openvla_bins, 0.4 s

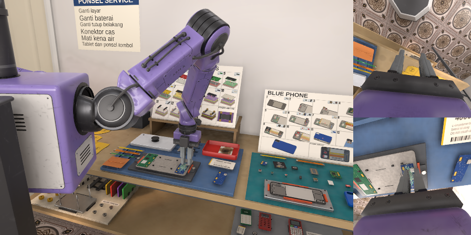R 38 166 994, -1 94 33, 95 12 -30, 15. L -457 89 928, -1 95 32, -100 -2 2, 40. Camera 527, 1 -95 -32

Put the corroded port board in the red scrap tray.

127 133 129 128 128 128 40 128 128 128 128 128 128 109
